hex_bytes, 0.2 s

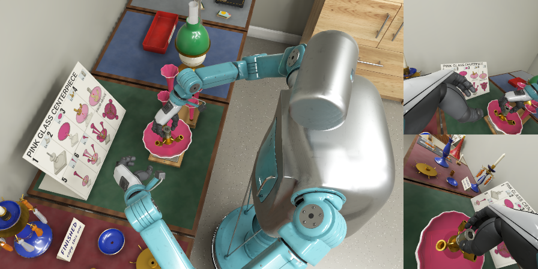R -86 1153 735, 1 100 -2, -85 0 -52, 27, tips 15 25 124, 24 67 126, 6 67 125. L -143 961 492, 29 65 70, 92 0 -38, 40, tips 15 -19 125, 24 -74 126, 6 -75 125. Base. Camera 1308, 3 85 53, 100 -4 0

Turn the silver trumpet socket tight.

7FC7FD8018287FB320B8280080080080080080080080080080080080080080080094A800800800800800800800800800800800800
